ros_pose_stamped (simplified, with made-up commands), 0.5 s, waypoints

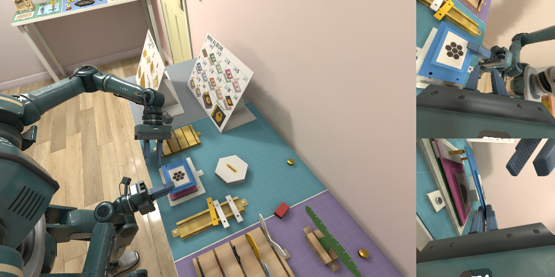R 427 -32 63, 100 -1 0, 0 12 99, 5. L 403 46 122, -34 -70 -63, -89 1 46, 26. Base. Camera 434 -433 711, 22 62 -75, 91 -40 -7
right_pose: {position: {x: 0.4270, y: -0.0321, z: 0.0626}, orientation: {x: 0.471, y: 0.526, z: 0.467, w: 0.533}}
right_gripper: {position: 0.0054}
left_pose: {position: {x: 0.4026, y: 0.0458, z: 0.1217}, orientation: {x: 0.694, y: -0.578, z: 0.105, w: 0.417}}
left_gripper: {position: 0.0262}
base: {forward: 0.0000, left: 0.0000, turn_left: 0.000}

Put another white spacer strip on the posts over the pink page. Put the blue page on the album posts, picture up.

right_pose: {position: {x: 0.4275, y: -0.0252, z: 0.0463}, orientation: {x: 0.469, y: 0.528, z: 0.469, w: 0.531}}
right_gripper: {position: 0.0051}
left_pose: {position: {x: 0.4028, y: 0.0458, z: 0.1215}, orientation: {x: 0.694, y: -0.578, z: 0.105, w: 0.417}}
base: {forward: -0.0001, left: 0.0000, turn_left: 0.000}
